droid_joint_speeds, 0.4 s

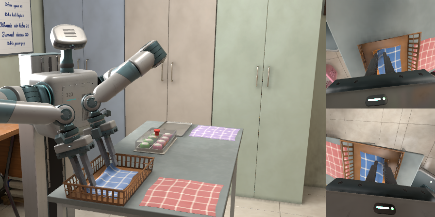R joints 114 68 -118 137 -103 66 -39, 494 -303 35, 32 13 -94, -88 -32 -34, 23. L joints 119 -10 -111 118 -89 70 54, 423 -108 36, 32 10 -94, 89 31 34, 20. Torso joints 558. Base. Camera 1389 -1148 569, -56 80 -21, 82 57 2

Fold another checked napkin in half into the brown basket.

[0.03, -0.02, 0.02, 0.00, 0.06, 0.04, -0.01, 0.81, 0.00, 0.03, 0.03, 0.00, 0.03, 0.00, -0.03, 0.81, 0.000, 0.000, 0.000, 0.000]
